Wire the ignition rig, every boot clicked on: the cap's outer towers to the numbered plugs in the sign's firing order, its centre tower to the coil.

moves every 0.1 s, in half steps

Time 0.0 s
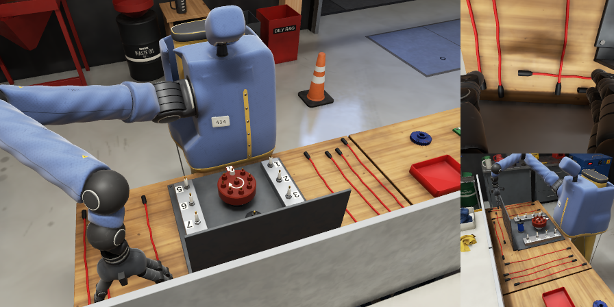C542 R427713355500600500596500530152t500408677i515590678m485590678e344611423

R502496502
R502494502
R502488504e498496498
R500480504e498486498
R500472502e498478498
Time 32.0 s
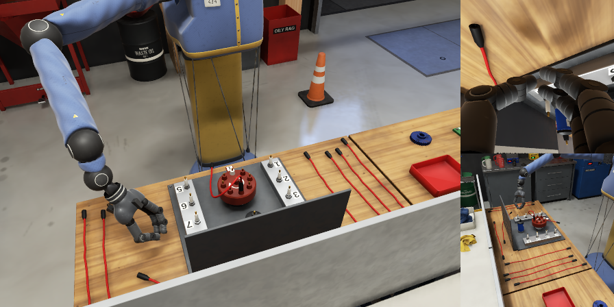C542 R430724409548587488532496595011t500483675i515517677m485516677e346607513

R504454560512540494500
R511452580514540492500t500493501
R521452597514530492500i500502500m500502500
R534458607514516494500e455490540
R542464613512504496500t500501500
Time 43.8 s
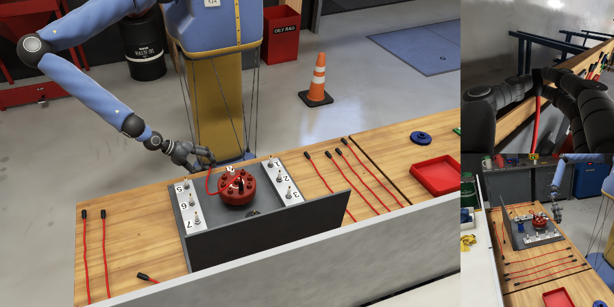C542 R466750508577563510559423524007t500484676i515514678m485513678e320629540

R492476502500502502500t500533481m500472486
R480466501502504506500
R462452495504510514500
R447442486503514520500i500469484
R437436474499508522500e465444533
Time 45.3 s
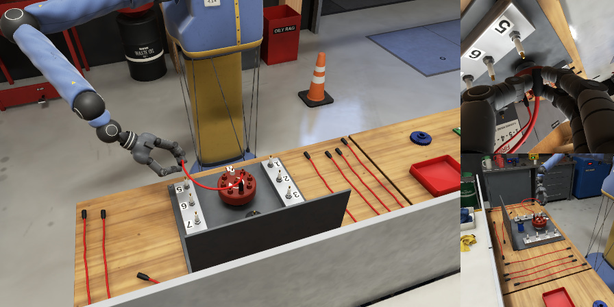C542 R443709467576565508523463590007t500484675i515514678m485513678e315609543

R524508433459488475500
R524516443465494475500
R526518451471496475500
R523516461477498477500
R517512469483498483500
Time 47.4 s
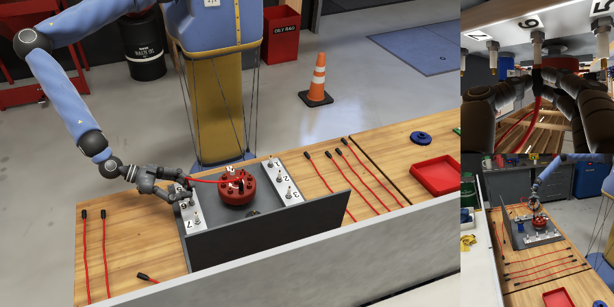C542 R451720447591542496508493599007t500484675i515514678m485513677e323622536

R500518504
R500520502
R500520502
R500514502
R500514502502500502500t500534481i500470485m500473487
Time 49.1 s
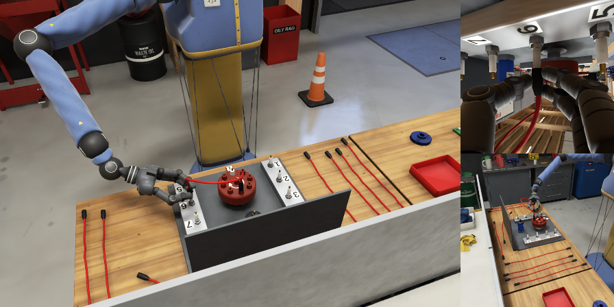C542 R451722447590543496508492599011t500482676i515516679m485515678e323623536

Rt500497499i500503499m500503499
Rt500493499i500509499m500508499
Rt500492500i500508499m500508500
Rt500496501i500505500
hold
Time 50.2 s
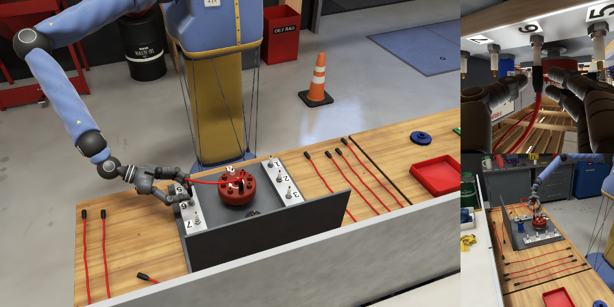C542 R449720447590543496508492599027t500475676i515524678m485524678e322622537

R458476503
R450476496500498506500
R447478484500498514500
R455484465499494524500e515462475
R460494447499492536500e538452449
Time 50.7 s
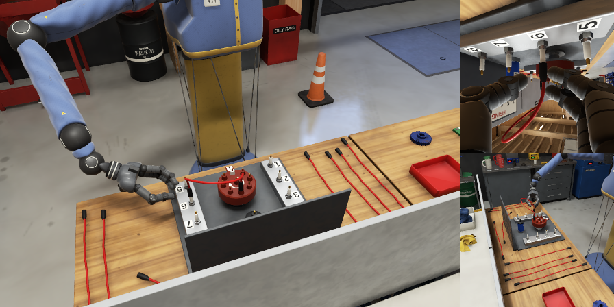C542 R437716445587549497508493599027t500475676i515524678m485524678e319615538

R472502429498490548500e564456424
R479510417498488558500e595454405
R485512414498486560500e617462394
R487510416496486558500e623480398
R485514420496490558500e631482404
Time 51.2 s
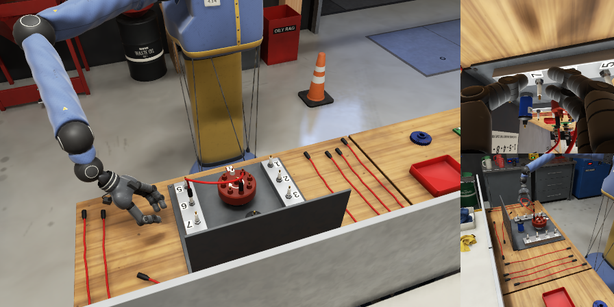C542 R428720422554584503499497600027t500475676i515524678m485524678e342605516

R479512419498498556500
R479504413498506552500
R477504413500518546500
R475504413501530542500
R475508417501538534500
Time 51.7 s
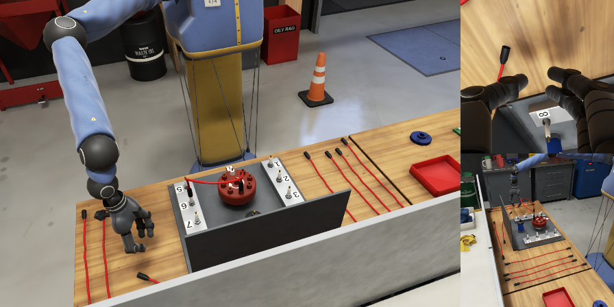C542 R420723398515599502511496599027t500475676i515524678m485524678e377601497

R482516427499544528500
R486522448499536520500
R493524468498524512500
R496522486498514508500
R500518500
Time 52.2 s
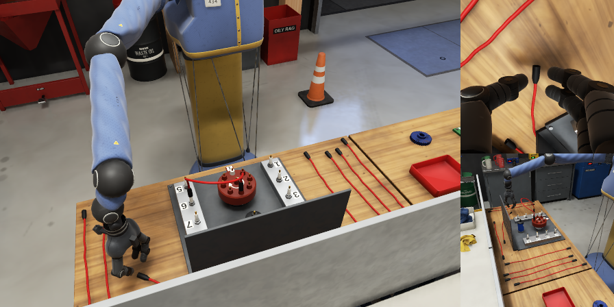C542 R416730384501600501538499592027t500475676i515524678m485524678e403611490

R502508506
R500500506
hold
hold
R506506506
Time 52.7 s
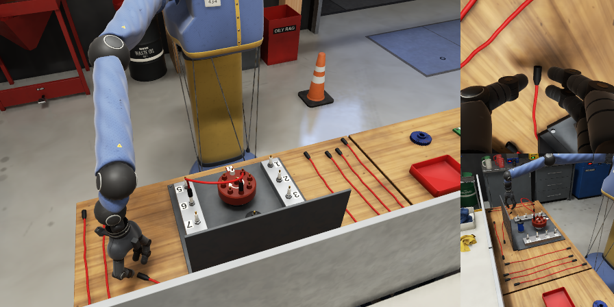C542 R416731384500600500538500592027t500475676i515524678m485524678e404612490

R508516506
R514532504
R516544501
R514544504
R508536506
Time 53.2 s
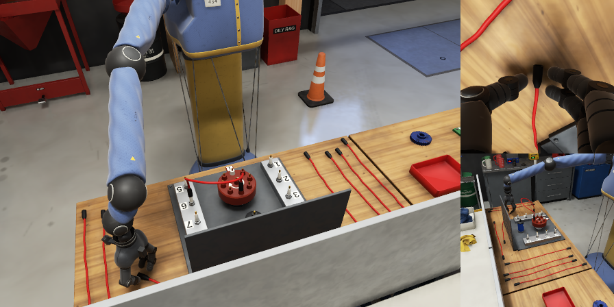C542 R419740383500600501538499592027t500475676i515524678m485524678e416622490

R502522508
R502510512e522526503
R500502512
hold
hold
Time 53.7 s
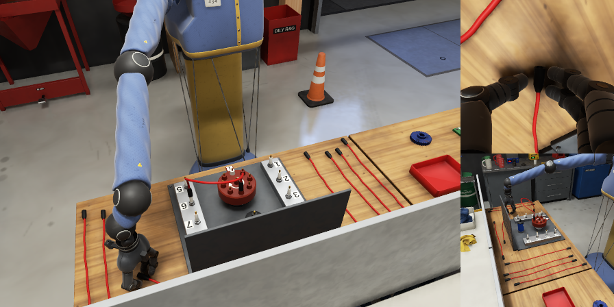C542 R419744382500600500538500592026t500475676i515524678m485524678e419626490

Rt500503500i500496500m500496500
Rt500504500i500495500
Ri500495500m500495500
Rt500504500i500495500m500495500
Rt500504500i500495500m500495500
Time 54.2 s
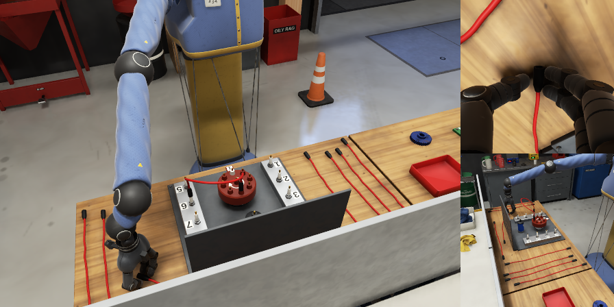C542 R419744382500600500538500592018t500478676i515519678m485519678e420626490

Rt500504500i500495500m500495500
Rt500504500i500495500m500495500
Rt500504500i500495500m500495500
Rt500501500i500499500m500499500
Rt500507497i500495498m500496498
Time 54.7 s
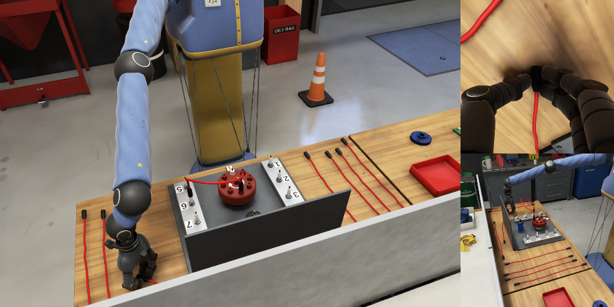C542 R419744382500600500538500592011t500480677i515515679m485514679e419625490

Rt500513495i500491496m500491496
Rt500517492i500487494m500488494
Rm500488495
Rt500517493m500488495
R501498516
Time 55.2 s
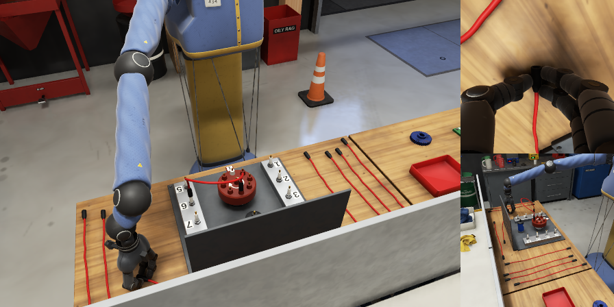C542 R419744382500600500538500592008t500482676i515513677m485513677e419626490

R495500520500502500500i500488495
R489500526500504500500
R477500539502508500500
R468498547502512500500
R460498557500514500500
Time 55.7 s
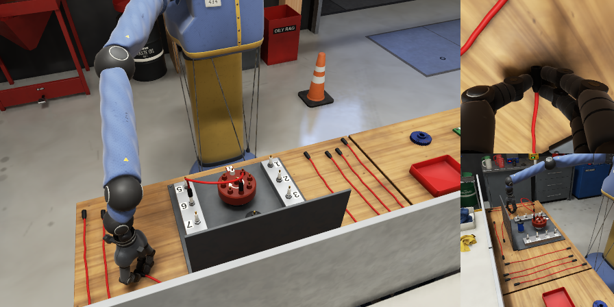C542 R415745387499600500543501590008t500482676i515513677m485513677e402620491

R456496563500516498500
R454496574502520498500
R455496584502524500500
R457496595502528500500
R459496603502530498500
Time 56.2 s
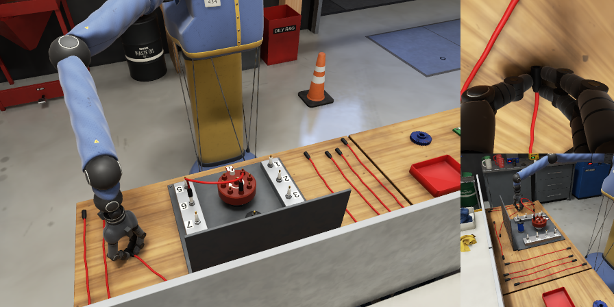C542 R403745407499600499561501579008t500482676i515513677m485513677e367615502

R461496605500530498500
R464496607502528498500
R468496609502528498500
R470498609502526500500
R468496607502522500500e426496560
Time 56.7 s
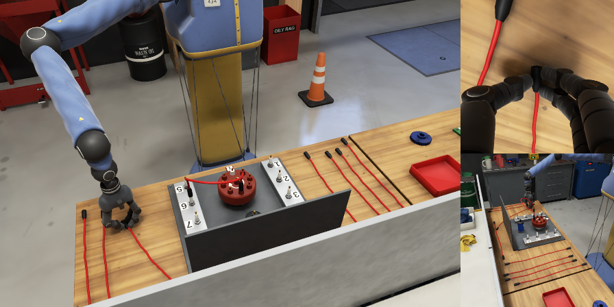C542 R393745436499600499580501560008t500482676i515513677m485513677e338615520

R467496605502516498500e432492558
R463498605502510498500
R457498605
R451498602502502500500
R449496598
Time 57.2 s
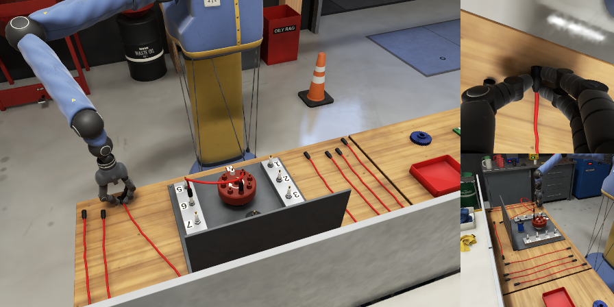C542 R382745464500600499585501553008t500482676i515513677m485513677e318612539

R449496590
R453498580
R462498559
R475496539
R489496522
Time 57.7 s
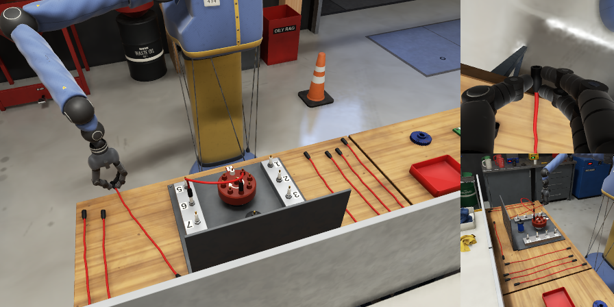C542 R371745482500600499585501553008t500482676i515513677m485513677e307611555

R496498510
R500498504
hold
hold
hold
Rt500516493
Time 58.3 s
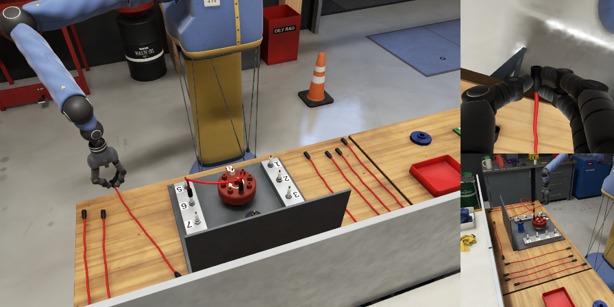C542 R370745483500600500585500553008t500482676i515513677m485513677e306610556

R502498502504500502500t500509496i500494497m500495497
R502506500514496510500t500499499i500505500m500505500e529502455
R502512498523494515500t500492501i500511501m500511501
R504510496523494517500t500491501i500511501m500512501
R502508500521494515500
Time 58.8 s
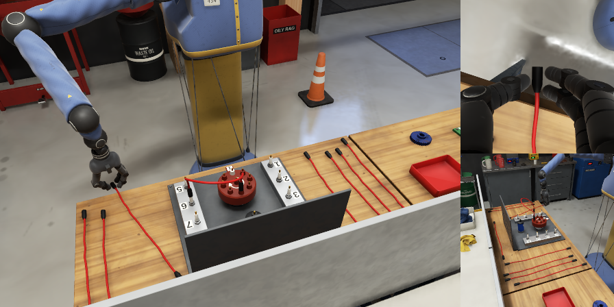C542 R370747483493599511583500556019t500478676i515520678m485520678e314612544

R500502502512496510500t500497500i500503500m500504500
Rm500501500
R500496504
hold
hold
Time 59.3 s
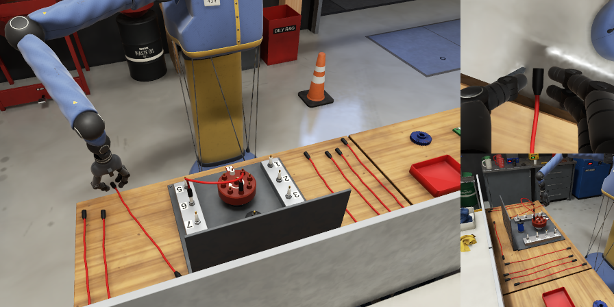C542 R369748483487598518582500557029t500473676i515525678m485526678e318613539

hold
R502498502
R502500502
R502498502
hold
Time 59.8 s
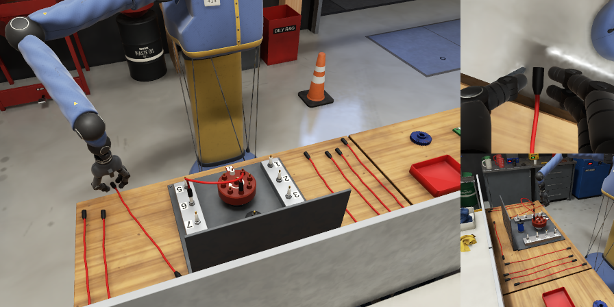C542 R370749483487597518582500557029t500473676i515525678m485526678e319613539

hold
hold
R502496504500498500500t500504500i500495500m500495500
R502496504498496498500
R502496504t500504500i500495500m500495500
Rt500504500i500495500m500495500
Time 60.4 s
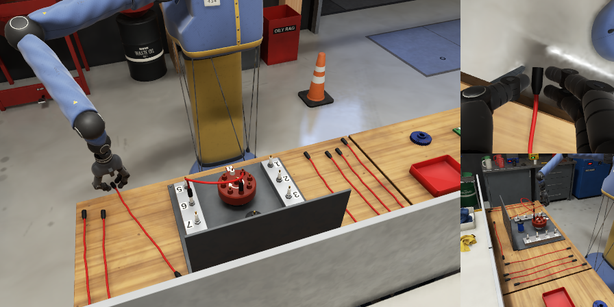C542 R370748483488598517581500559021t500477676i515521678m485521678e318613540

Rt500504500i500495500m500495500
Rt500504500i500495500m500495500
Rt500504500i500494500m500495500
Rt500499500i500499500m500495500
Rm500495500
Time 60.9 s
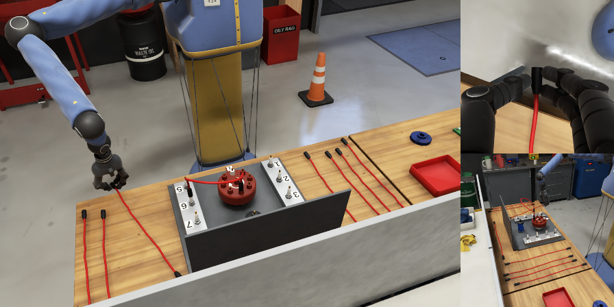C542 R370748483488598517581500559013t500480677i515516679m485514679e318613540

Rt500514494i500489495m500491496
R500490504t500528487i500478490m500482491
R498482504t500530485i500477489m500480489
R490468506498500498500t500525488i500481492m500480490
R478452507494498496500m500479490
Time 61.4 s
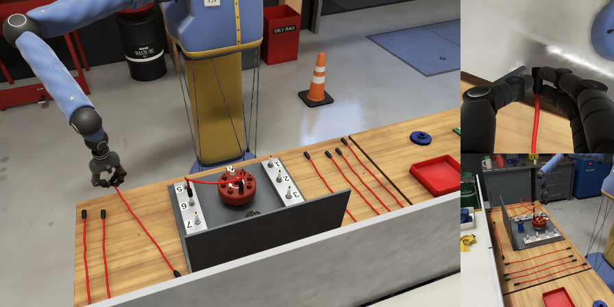C542 R368744484488598516581500559006t500484675i515512677m485514678e316612542

R460430509490496492500t500525488i500481492m500478490
R442412510488496490500t500526487m500478489
R428402512486496488500t500528485i500479490m500476488
R422398511484494487500t500531483i500476489m500473486
R418396511481494485500t500533481i500475487m500472485
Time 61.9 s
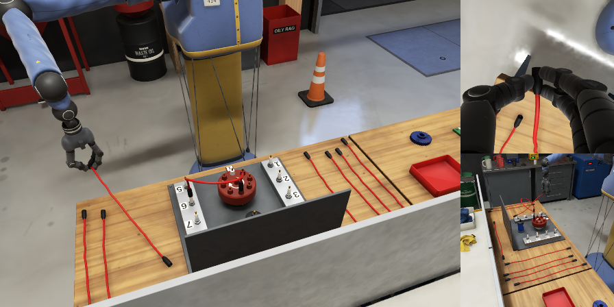C542 R350720486498600502578500563006t500484675i515511677m485514678e299604568

R422396509481496485500
R446410508481498485500m500471485e466494607
R478424503482500487500i500476488e477504585
R524444501482504489500e486510556
R564462498484508489500e491502534
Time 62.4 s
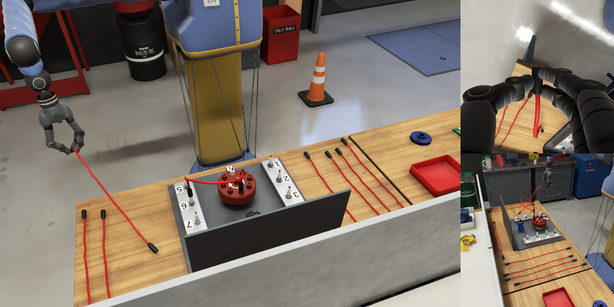C542 R345700486511598485578501562005t500485675i515511676m485514678e290603595

R600482497484512489500e498500510
R624492496484516489500e502502494
R632494494482516487500
R634496494482516487500
R634496496482516487500
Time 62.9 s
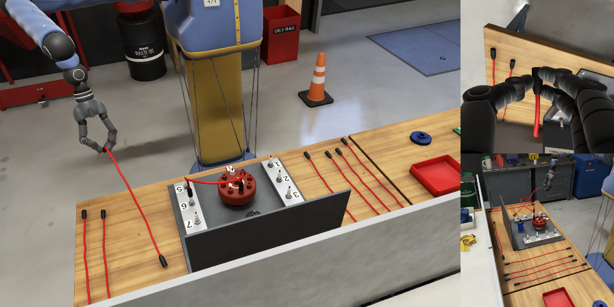C542 R375698483517594469586502551005t500485675i515511676m485514678e291603591

R634496496484516489500
R634494494482516489500
R636496493482516489500
R634496496480516491500e539502409
R632496496480516493500e553500394
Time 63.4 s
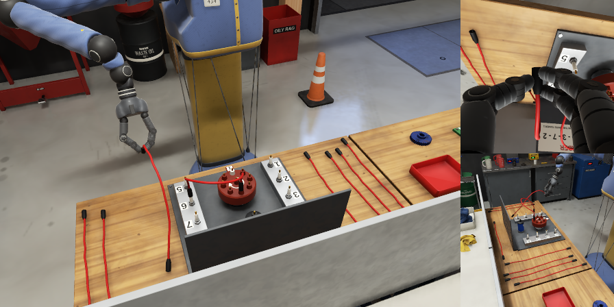C542 R411698481518585451593501537005t500485675i515511676m485514678e299603568

R624494494482516493500
R616496496484514495500i500477489m500471484
R606496498484512495500
R596496497484510495500
R590496497486510496500
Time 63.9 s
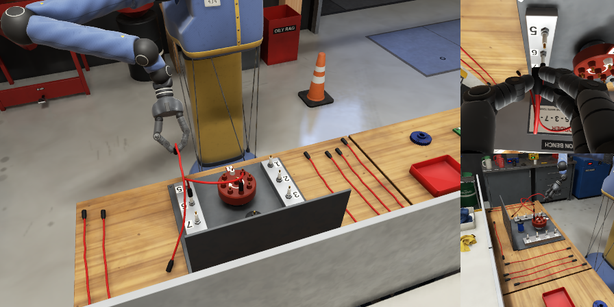C542 R443697478515575435597501524005t500485675i515511677m485514678e320605536

R590496497486510496500
R588500491486508496500
R586502489486506496500
R590504485486506496500e619510418
R597508477482504497500i500474487m500473486e629514422
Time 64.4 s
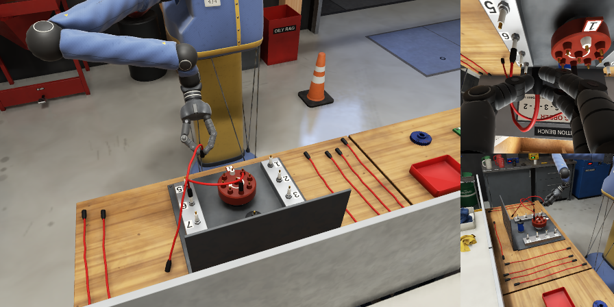C542 R465698474514566427598499518005t500485675i515511677m485513678e352608509

R607512468480502499500e636526427
R617516462478500497500e628538444
R617520460476498497500e605542461
R607526460476496497500e579526477
R591526463478496497500e577476475
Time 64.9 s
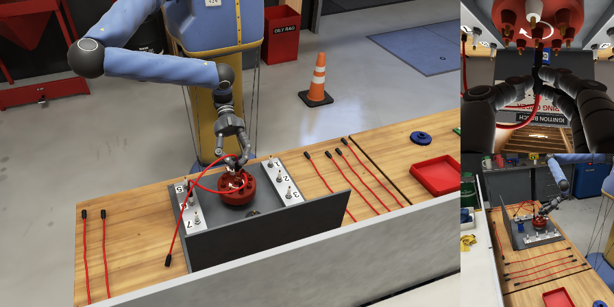C542 R497704461517548414598500519005t500484675i515511676m485513678e385617495

R565522472480498497500e587430471
R543514479484498497500e589404473
R522510489e575406479
R508504496496498500500e554428486
Re532450493
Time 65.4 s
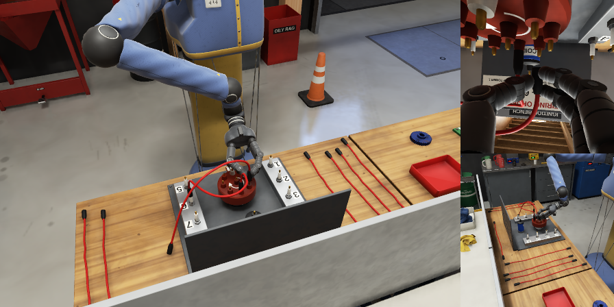C542 R505708455519539410598500520005t500484675i515511676m485513678e401605490

Re520470495
Re514480498
Re512484498
Re510486498
Re510486498
R502496504
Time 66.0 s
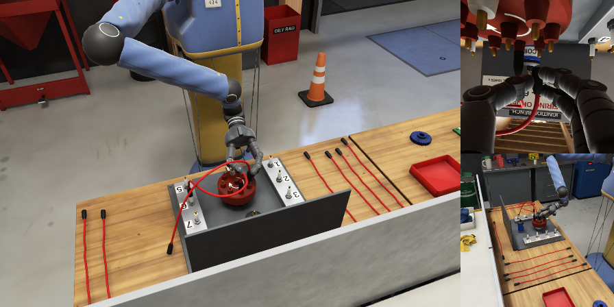C542 R505708455519539410598500520005t500484675i515511676m485513678e402604490

hold
hold
R504500508506502500500
R504504508512504498500
R502510506514504498500
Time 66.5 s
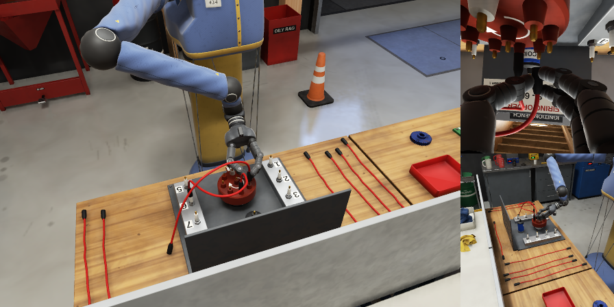C542 R505709455518543412598498519005t500484675i515511676m485513678e398609491

R504512506512502498500
R506516508
R506518508502500500500
R504518506e520478495
R500518504e522474497
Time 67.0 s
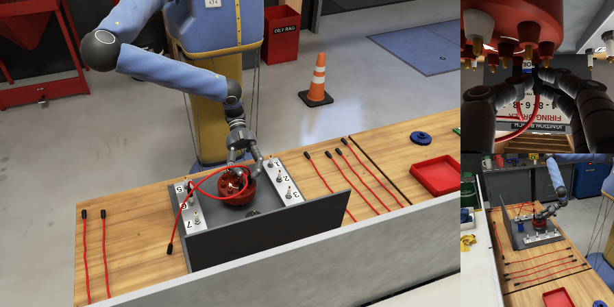C542 R505714456517548414598496518005t500484675i515510676m485514678e399609491

R502520504e520480495
R502518504e516486495
Re512486498
R502512504
hold
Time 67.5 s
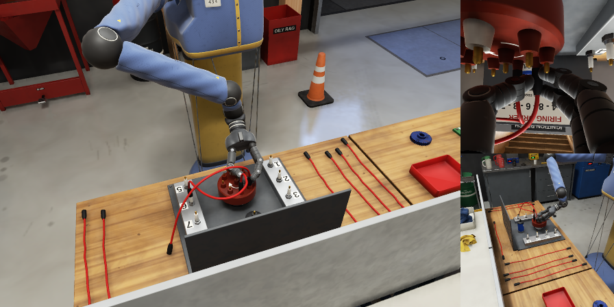C542 R505715456518547414598495517005t500484675i515511676m485513678e401607491

hold
R502502504
R502494504
R502492504
hold
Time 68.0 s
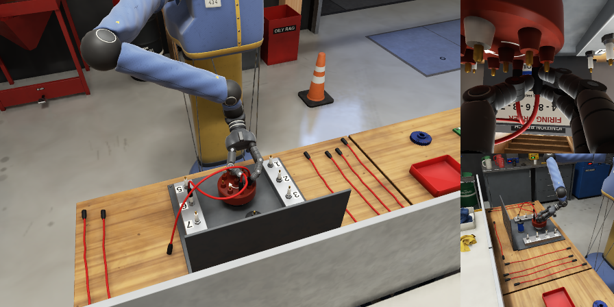C542 R505715456518548414598496518005t500484675i515511676m485513678e399608491

hold
Rt500530483i500478489m500476488
Rt500514493i500492496m500490495
Rt500496499i500509500m500506499
Rt500489501i500514501m500512500
Rt500488502i500515502m500513501
